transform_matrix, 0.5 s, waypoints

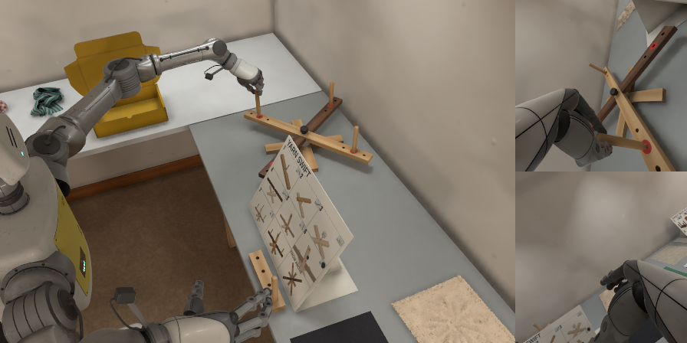R 422 -368 457, 53 73 -43, 81 -59 0, 104, tips 9 -10 133, 25 112 135, 7 113 135, -11 113 131. L 793 586 182, 38 19 -91, -62 78 -10, 4, tips 16 -35 134, 18 -62 135, 7 -49 68, -11 -47 60. Base. Camera 362 -786 1125, 21 70 -69, 94 -34 -6
right matrix: 0.250 0.808 0.533 0.422 0.345 -0.589 0.731 -0.368 0.905 0.001 -0.426 0.457; gripper: 0.104; thumb: 0.009 -0.010 0.133; index: 0.025 0.112 0.135; middle: 0.007 0.113 0.135; ring: -0.011 0.113 0.131
left matrix: -0.685 -0.621 0.380 0.793 -0.601 0.777 0.187 0.586 -0.412 -0.100 -0.906 0.182; gripper: 0.004; thumb: 0.016 -0.035 0.134; index: 0.018 -0.062 0.135; middle: 0.007 -0.049 0.068; ring: -0.011 -0.047 0.060
base: 0.000 0.000 0.000

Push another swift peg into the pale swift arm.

right matrix: 0.250 0.808 0.533 0.422 0.343 -0.589 0.732 -0.368 0.905 0.000 -0.425 0.456
left matrix: -0.684 -0.622 0.382 0.795 -0.601 0.777 0.189 0.585 -0.414 -0.100 -0.905 0.166; gripper: 0.000; thumb: 0.017 -0.047 0.131; index: 0.019 -0.051 0.132
